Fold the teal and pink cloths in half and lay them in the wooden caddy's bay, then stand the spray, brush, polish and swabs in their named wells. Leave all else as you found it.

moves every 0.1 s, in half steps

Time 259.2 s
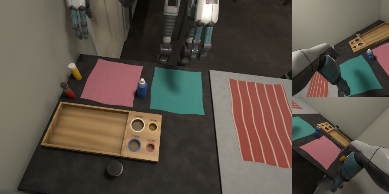C560 R436607402499600500501500400119t521486652i530630654m506630655e470624505 L545590363500600500499500600119t522514652i530370654m506370654e661541389

hold
R504492500t500503501i500497501m500496500e485494507 L506500501t500497501i500503501m500504500
R514478496t500507501i500493501m500493500e465482516 L515502505t500493501i500507501m500507500
R540476488500498500500t500510501i500490501m500490500e470484512 L524502508t500490501i500510501m500510500
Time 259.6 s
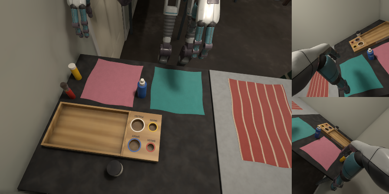C560 R438604401499600500501500400112t521492653i530624655m506625654e466623506 L547591363500600500499500600112t522508653i530376655m506375654e662541390

R574486481500496500500t500511500i500490500m500489500 L530502509500498500500t500489500i500510500m500511500
R600500474500496500500t500510500i500490500m500489500 L538506511t500490500i500510500m500511500
R611500469500496500500t500510500i500490500m500489500 L549506514500498500500t499490500i500510500m500511500
R613498468499494498500t500510500i500490500m500489500e532516468 L556506516500498500500t499490500i500510500m500511500
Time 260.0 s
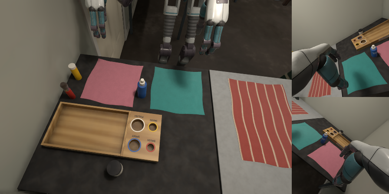C560 R458603396499600500504500400085t521505653i530610655m506611654e468624504 L555591366500600500498500600086t521495653i530390655m506389654e670542393

R611498469499494498500t500511500i500490500m500489500e534518464 L557506518t500489500i500510500m500511500
R611500469499494498500t500505500i500499500m500499500e534516461 L557508518500498500500t500495500i500501500m500501500e554496525
R611500469t500513500i500494500m500497500e534514461 L557506518500496500500t501487500i500506500m500503500e555494526
R611498469500494500500t500501500i500499500m500498500e537512457 L560506519t500499500i500502500m500502500e554496529
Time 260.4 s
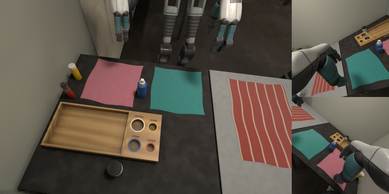C560 R481603389499600500507500400067t521517653i530603655m506605655e475627496 L567593370499600499496501600067t522484653i530397655m506395654e681542398

R611500469500494500500t500501500i500499500m500498500 L561508520502498499500t501500500i500500499m500501500e555500534
R614500470499494498500t501509499i500493499m500494499 L560508519502498499500t500492499i500506499m500505499e556498535
R614500470499494498500t500499500i500499500m500499500 L560506519t500501500i500501500m500501500e554496536
R611498469 L557508518500498500500e554496536
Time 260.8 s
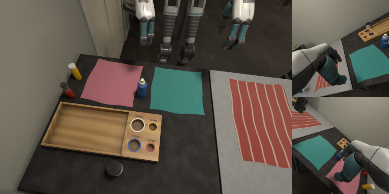C560 R504603383499600500512500401061t522519653i530600655m506601654e483629487 L580594374500600500495500600062t522482653i530400654m506399654e693541405

R609498470501496497500i500503500 L554512518500498500500
R611500469501494497500 L553516516500496500500
R611500469500494500500e541500450 L550516515
R609500470500494500500e512490449 L539522513502498499500
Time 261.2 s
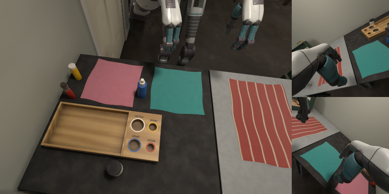C560 R524603377499600501515501401066t521515653i530602655m506602655e493630476 L589597377499600500493500600067t521485653i530399655m506398654e703542413

R605498471499494498500e512490449 L523522506
R586500475e511492455 L508524502
R566502481e498490463 L501528502
R538500490499498498500e484488475 L500520500
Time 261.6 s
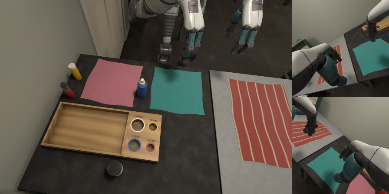C560 R544603372499600500517500401067t521515653i530602655m506602655e494628465 L592603378500600500493500600067t521485653i530399655m506398654e706544416

R514498496
hold
hold
R500500500 L500500500
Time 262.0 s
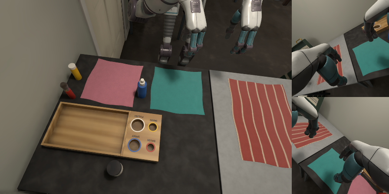C560 R545603372500600500518500402067t521515653i530602655m506602655e493627464 L592603378500600500493500600067t521485653i530399655m506398654e706544417

B505501494
B518504480
B534507462
B547508448
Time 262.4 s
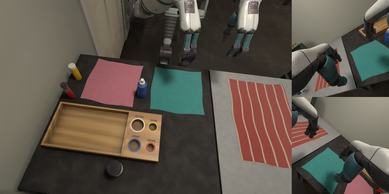C560 R537602367500600499511499401067t521514653i530602655m506602655e492627462 L584602369500600499500501600067t521486653i530399655m506398654e702544403

B553509442
B550509446
B539507457
B522504475
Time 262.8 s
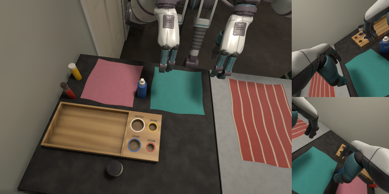C560 R520604351500600501497501400067t521515653i530602655m506602655e489627455 L567604347500600501514499599067t521486653i530399655m506398654e688544365

hold
hold
hold
hold
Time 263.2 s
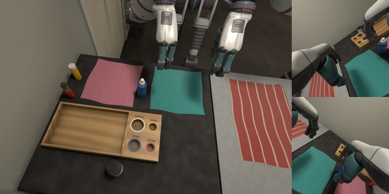C560 R520603353500600500496500400067t521515653i530602655m506602655e488627454 L567603349500600500514500599067t521486653i530399655m506398654e686544362

hold
hold
hold
hold
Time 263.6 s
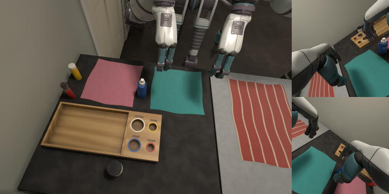C560 R519603352500600500496500400067t521515653i530602655m506602655e488627454 L566603348500600500514500599067t521486653i530399655m506398654e686544362

hold
hold
R499518498 L499518498
R500540500 L500540500
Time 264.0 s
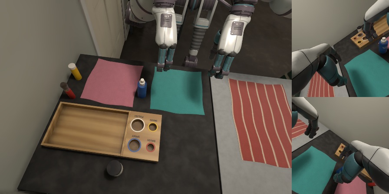C560 R519605352500600500496500400067t521515653i530602655m506602655e488627455 L566605348500600500514500599067t521486653i530399655m506398654e686545362

R501568502 L501568502
R501586502 L503586501e499540513
R501602502 L503602501e498544516
R501608502 L503608501e496546517
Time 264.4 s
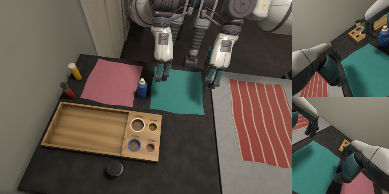C560 R520624353500600501496501400067t521514653i530602655m506602655e489630467 L567624348500600501514499599067t521486653i530399655m506398654e686553364

R502606499 L501606502e495548518
R503600501 L503600501498500501500e494544516
R501578502 L503576501
R501554502 L503554501
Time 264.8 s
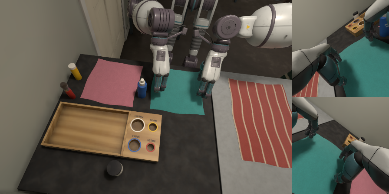C560 R520642353500600501496501400067t521514653i530602655m506602655e490631479 L567642348500600500514500599067t521486653i530399655m506398654e684561367

R500528500 L500528500
R500510500
L500500500
hold
R500502500
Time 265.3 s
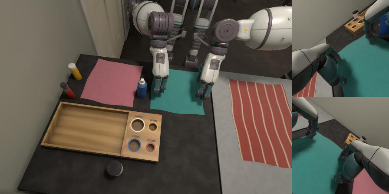C560 R520644353500600500496500400067t521514653i530602655m506602655e490631481 L567644348500600500514500599067t521486653i530399655m506398654e684563368

R499508498 L499508498
R496518498 L497518495
R495522496500502500500 L494524494500502500500
R495522496 L494522494
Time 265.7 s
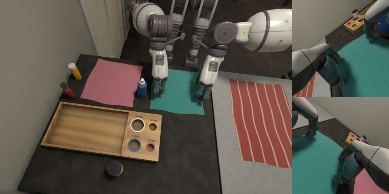C560 R519647352500600500496500400067t521514653i530602655m506602655e490631482 L567647348500600500514500599067t521486653i530399655m506398654e683565368

R498516497 L498514497
R499510498 L501508497
R500506500 L502508499
R500506500
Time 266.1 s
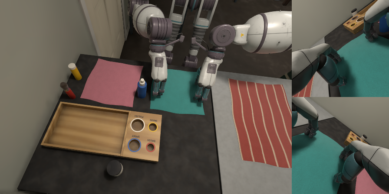C560 R519649352500600500495500400066t521515653i530602655m506601654e491631482 L566649347500600500515500599067t521486653i530399655m506398654e683566369

L502506499
R500508500
hold
R500506500
Rt500499500 L502504499
hold
R500504500m500501501 Lm499500501
Lt499500500
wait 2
R500506500500500500500t500503500i500496500m500497500 L503506501t500497500i500503500m500504500
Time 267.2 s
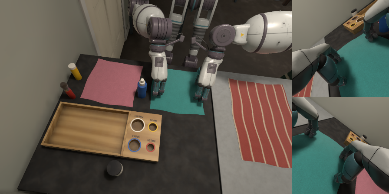C560 R519649352500600499495499400067t521515653i530602655m506602654e491631483 L566649347500600499515501599067t521486653i530399655m506399655e683566369

R500506504497500499500t500505500i500495500m500495500 L502506503499500498500t500495500i500505500m500505500
R500506507497500499500i500495500 L502506506
R500506507t500505500i500495500m500495500 L503506508t500495500i500505500m500505500
R502506506t500504500i500495500m500495500 L502506506t500496500i500505500m500506500
